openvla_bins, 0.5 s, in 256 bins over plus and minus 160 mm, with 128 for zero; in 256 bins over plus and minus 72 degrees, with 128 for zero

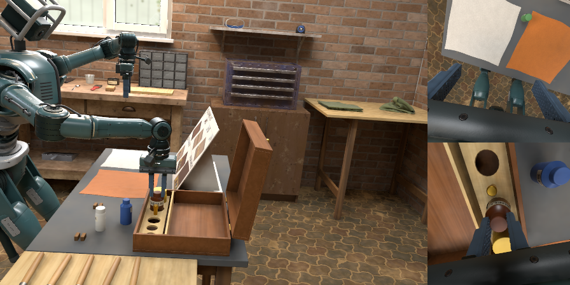R -179 159 1251, -7 96 27, -100 -6 -5, 25. L -359 -208 1628, -7 96 28, 14 29 -95, 110. Base. Camera 1404, 7 -96 -28

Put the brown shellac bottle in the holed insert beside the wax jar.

128 131 129 128 128 128 92 128 128 128 128 128 128 255 128 128 128
